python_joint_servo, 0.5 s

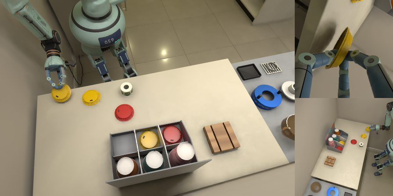R joints 78 56 135 -55 -82 -6, 233 -383 59, 87 -34 -36, 33 -15 93, 3, tips 0 -16 145, 6 3 146, -5 3 146. Torso joints 280. Base. Camera 876 -314 823, -39 28 -88, 58 82 0
arm.servo_j([1.360, 0.975, 2.356, -0.967, -1.427, -0.098])
arm.gripper.move(0.003)
arm.move_thumb(0.000, -0.016, 0.145)
arm.move_index(0.006, 0.003, 0.146)
arm.move_middle(-0.005, 0.003, 0.146)
torso.move(0.280)
base.move(0.000, 0.000, 0.000)

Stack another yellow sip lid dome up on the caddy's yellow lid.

arm.servo_j([0.962, 0.748, 2.454, -0.582, -1.277, 0.008])
arm.gripper.move(0.001)
arm.move_thumb(0.000, -0.008, 0.141)
arm.move_index(-0.006, -0.004, 0.138)
arm.move_middle(0.008, -0.005, 0.137)
